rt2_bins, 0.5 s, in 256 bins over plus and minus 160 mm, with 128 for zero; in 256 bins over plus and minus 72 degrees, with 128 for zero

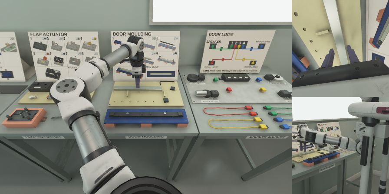R 843 48 48, -1 0 -100, 100 -1 -1, 41. Base. Head 0 44. Camera 252 0 508, 72 0 -69, 0 -100 0

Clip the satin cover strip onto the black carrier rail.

0 129 128 118 128 128 127 161 128 128 128 128 128
